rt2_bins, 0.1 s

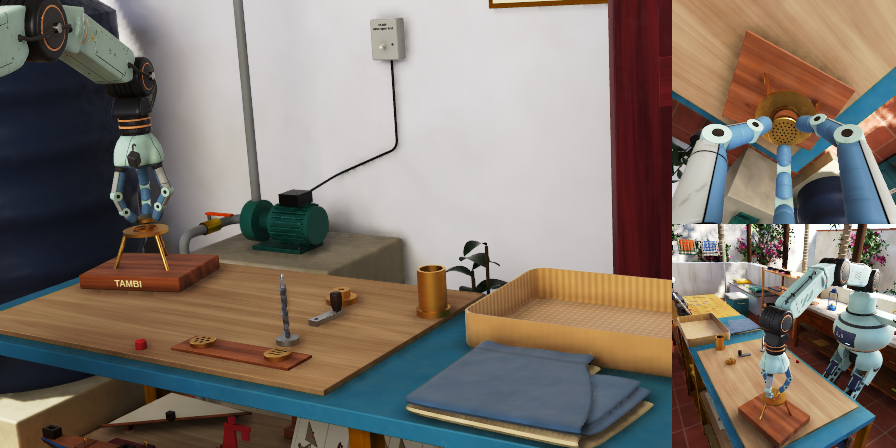R 637 215 820, -1 -1 -100, -17 99 -1, 33, tips 0 -24 146, 22 12 146, -21 12 146. Base. Camera -824 -1246 1244, 80 56 -23, 56 -82 -8

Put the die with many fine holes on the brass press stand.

0 126 128 125 128 128 128 223 128 128 128 128 128 128 128 128 128 128 128 128
